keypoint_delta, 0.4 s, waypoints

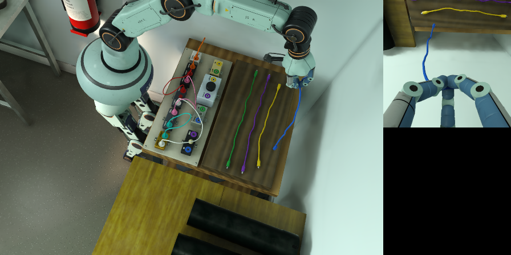R 412 917 601, 31 95 -10, 70 -16 70, 0, tips 0 -5 147, 5 3 147, -6 5 148. Base. Camera 2196, 7 90 43, 100 -8 0

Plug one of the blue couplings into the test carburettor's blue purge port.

R507529494486503478527492520t500522485i473484477m529482475 B500500500
